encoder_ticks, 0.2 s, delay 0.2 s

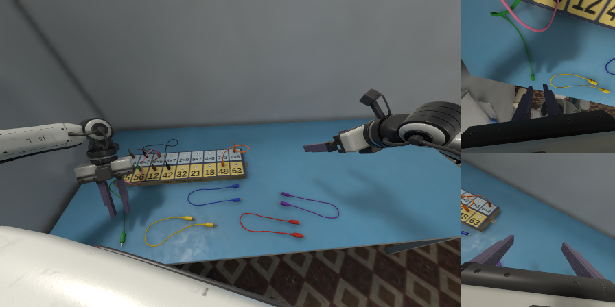R joints 80 56 -81 109 -119 58 -158, 594 -201 227, 61 24 -76, 54 -82 18, 128. L joints 79 82 -101 102 -74 94 -121, 247 408 100, -51 -21 -83, 61 -77 -18, 27. Torso joints 371. Base. Head 14 48. Camera 146 19 588, 65 16 -74, 24 -97 0
2957,2684,1122,3284,699,2706,246,128,2944,2977,895,3204,1207,3113,674,27,371,0,0,2048,2208,2595

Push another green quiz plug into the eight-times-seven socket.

2956,2684,1121,3285,696,2706,247,128,2864,2971,800,3084,1323,3043,402,27,372,0,0,2048,2208,2595
